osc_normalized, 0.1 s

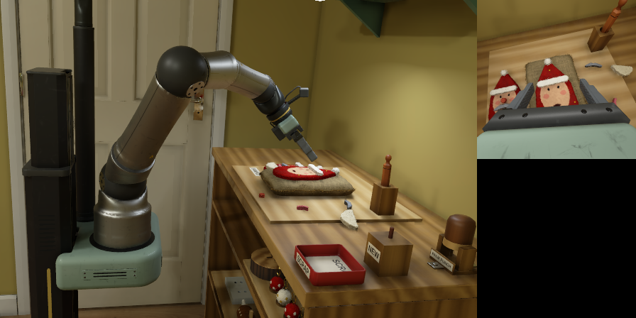R 539 32 120, 66 -10 -75, -15 -99 0, 93. Camera 75 -1113 404, 22 94 -25, 98 -21 7

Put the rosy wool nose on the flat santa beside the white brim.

[-0.131, -0.040, -0.027, 0.012, 0.038, -0.172, 0.04]
